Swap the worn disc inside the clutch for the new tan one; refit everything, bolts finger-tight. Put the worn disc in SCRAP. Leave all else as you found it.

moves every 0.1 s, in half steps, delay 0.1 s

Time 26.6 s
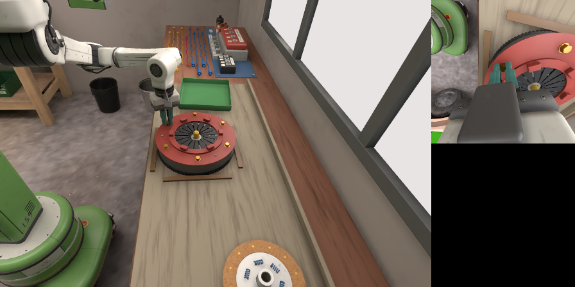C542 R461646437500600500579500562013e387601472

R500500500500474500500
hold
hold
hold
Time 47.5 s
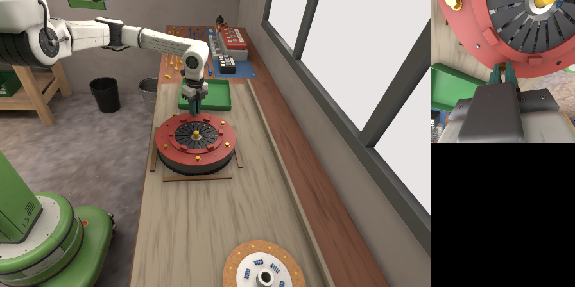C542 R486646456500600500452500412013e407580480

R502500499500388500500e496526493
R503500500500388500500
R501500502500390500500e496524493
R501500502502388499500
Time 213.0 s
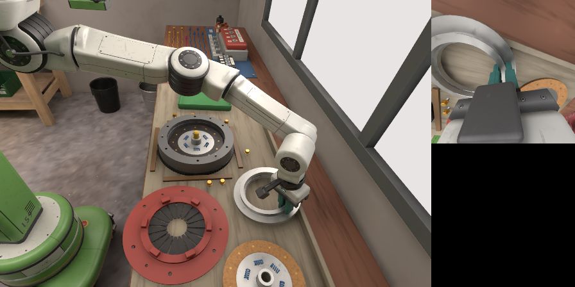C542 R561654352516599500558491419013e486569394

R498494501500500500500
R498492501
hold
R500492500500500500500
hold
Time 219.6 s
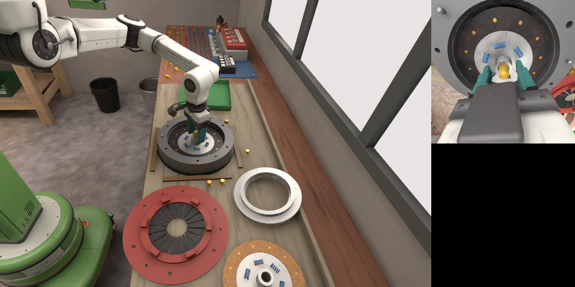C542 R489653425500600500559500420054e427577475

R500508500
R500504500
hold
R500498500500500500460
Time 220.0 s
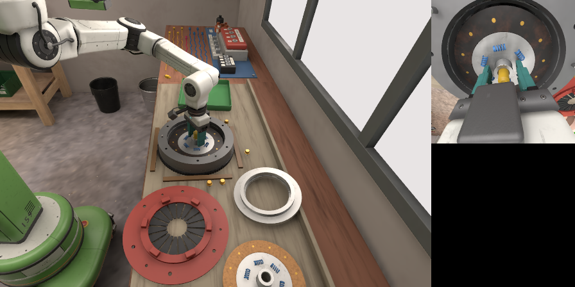C542 R489655425500600500559500420054e427577475

R500498500500500500460
R500498500500500500460
hold
hold
R499500498500500500460
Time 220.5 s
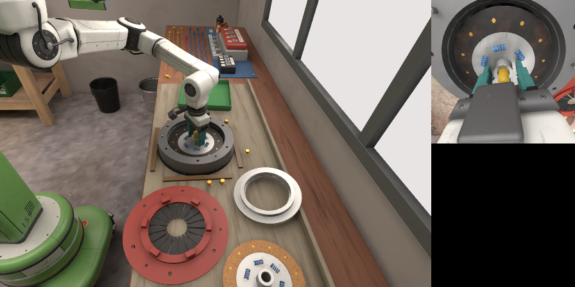C542 R490655425500600500559500420040e427577475

R499500498500500500460
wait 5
R500494500
R500490500
R500482500
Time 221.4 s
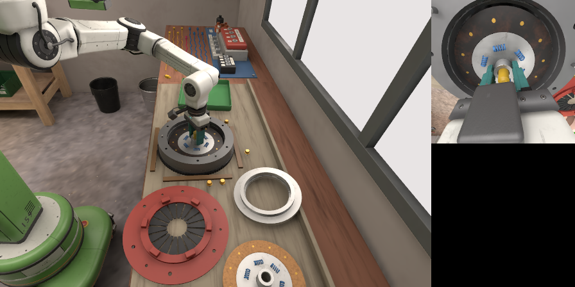C542 R489655424500600500559500420039e427577475

R500476500
R500468500
R500462500
R500450500
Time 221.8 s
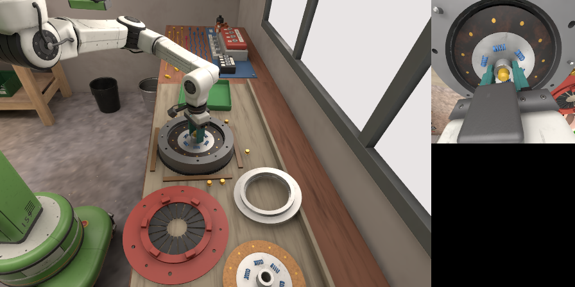C542 R489649424500600500559501420039e427575476

R500446500
R500448500e498472507
R500452500e500474506
R500458500
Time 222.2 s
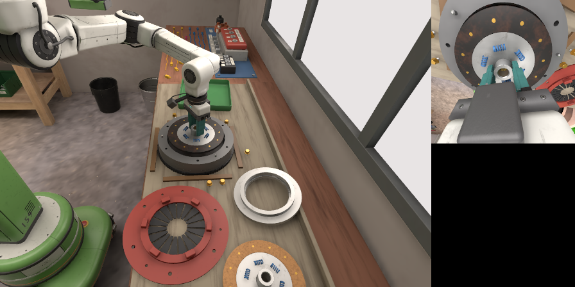C542 R490640425500600500559500420039e427570477

R499468498
R500480500e494506502
Re497508500
hold
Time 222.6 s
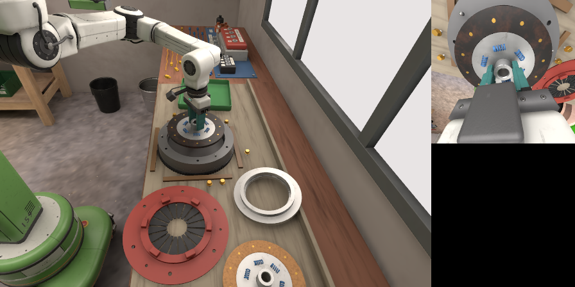C542 R490636424500600500559500420039e427570477

hold
hold
R499494508
R500494521
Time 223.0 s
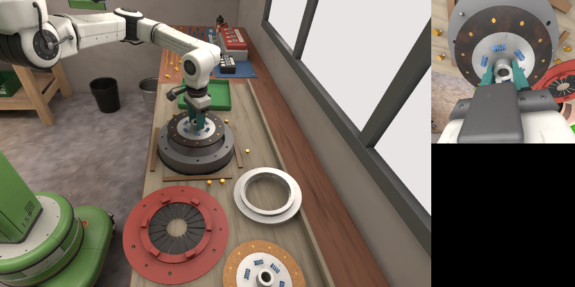C542 R490636426500600500559501420039e426570477

R502494543
R503494560e469490513
R504494580e460490515
R503494594e453506513
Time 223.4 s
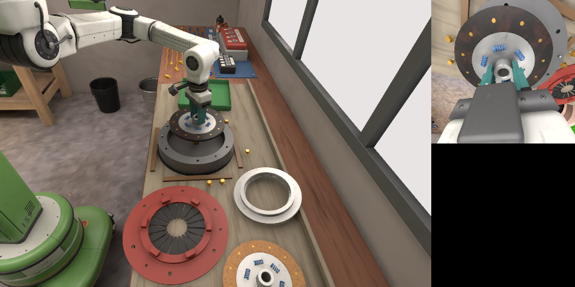C542 R490636437500600500559500419039e420569480

R505492603e455518509
R505494603e464512507
R506494600e474498506
R504494601e481490505
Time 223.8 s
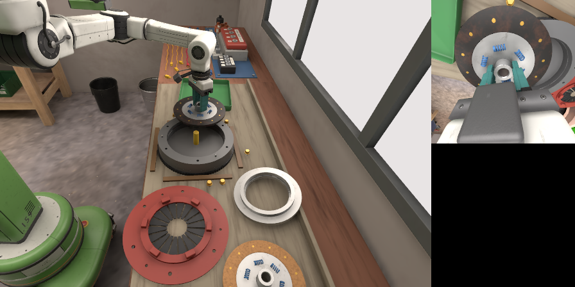C542 R492636461499600500559500419039e413571481

R507494601e485490504
R507494601e493488504
R507492601e501492502
R505492603e506492500
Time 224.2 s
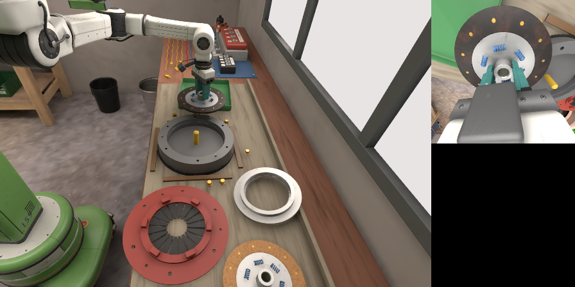C542 R493636480500600500559500419039e411570482

R504494601e510492499
R504494601e519494497
R506492600e527494495
R507494599e536492493
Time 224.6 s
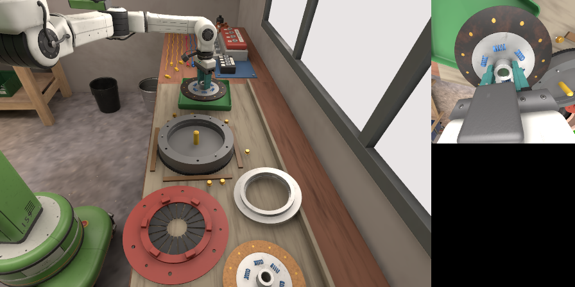C542 R494636504500600500559500419039e414569481

R506500591e542496491
R506508579e548500488
R504526551e539510488
R502542524e528520490
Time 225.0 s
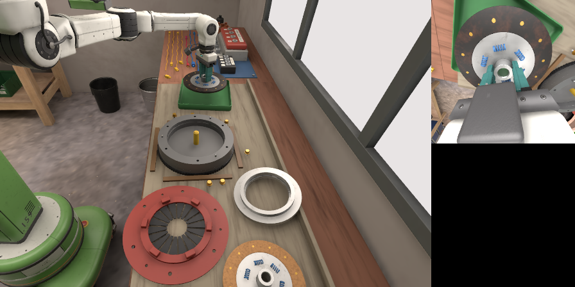C542 R495639518500600500559500420039e423570479

R501552507e518526490
R501554502e518528490
R502554499e517528489
R499548498
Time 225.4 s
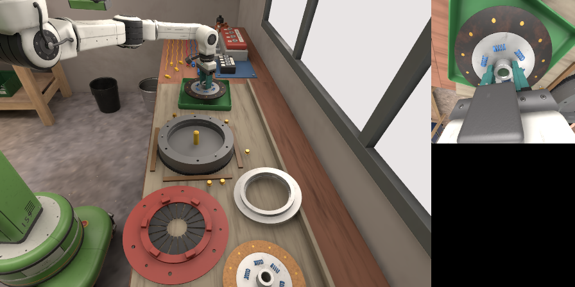C542 R495654519500600500559500420039e426576476

R499534498
R499520498
R502510499
R500506500
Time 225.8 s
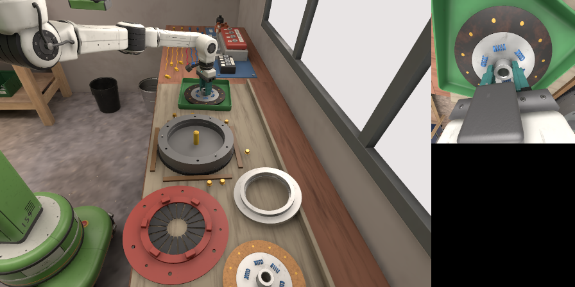C542 R495659518500600500559500420039e428580474

hold
hold
R500494500
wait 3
R500500500500500500511
hold
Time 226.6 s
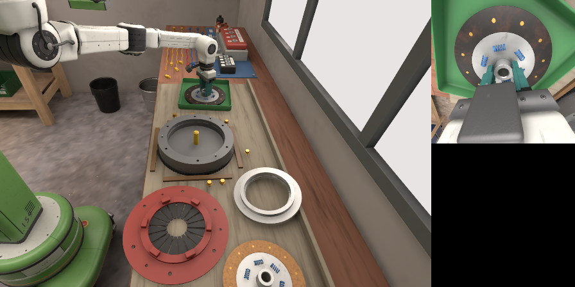C542 R495659519500600500559500420039e429580474

hold
hold
hold
hold
R499490498
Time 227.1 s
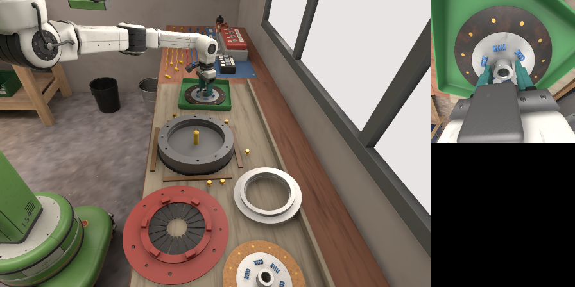C542 R495659519500600500559500420050e429580474

R499476498
R499454498
R500438500
R500428500
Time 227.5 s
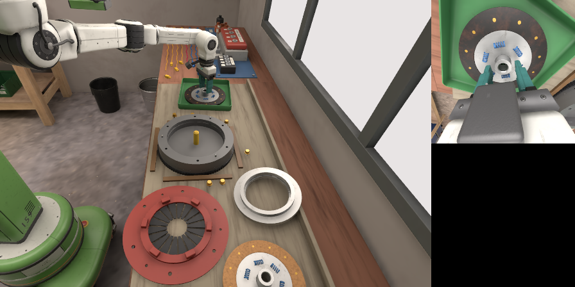C542 R495649518500600500559500420050e426576476

R500430500
R497444500
R500462500
R502482499
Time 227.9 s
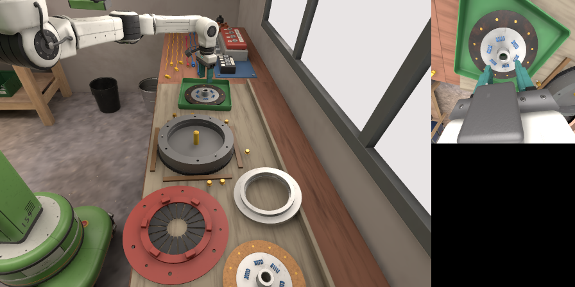C542 R495639519500600500559500420050e423570478

hold
R500498500
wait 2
B501496500
B502484500
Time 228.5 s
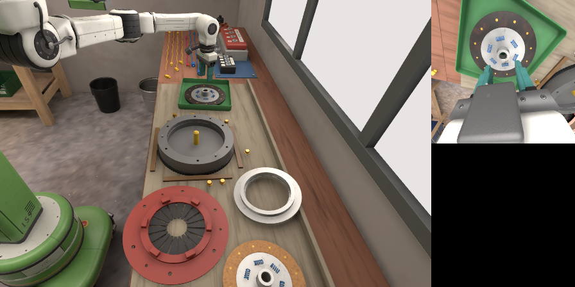C542 R495638518500600500559500420050e424570478

R500498497501500502500 B504468500
B506456501
B507452501
B506454501
